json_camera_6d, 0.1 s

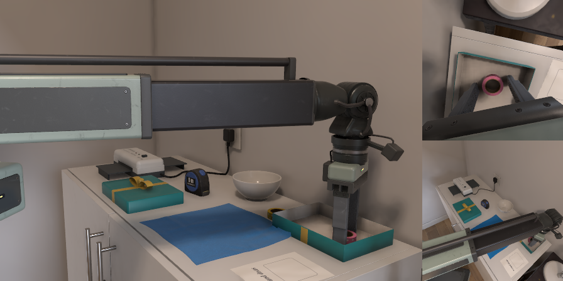R 259 179 785, 0 99 17, -55 14 -83, 64. Camera 330, 0 -99 -17
{"arm": {"position": [0.259, 0.179, 0.785], "rotation": [0.838, 0.093, -0.537, -0.545, 0.138, -0.827], "gripper": 0.064}}

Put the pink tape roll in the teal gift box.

{"arm": {"position": [0.258, 0.176, 0.784], "rotation": [0.838, 0.092, -0.537, -0.545, 0.138, -0.827], "gripper": 0.064}}
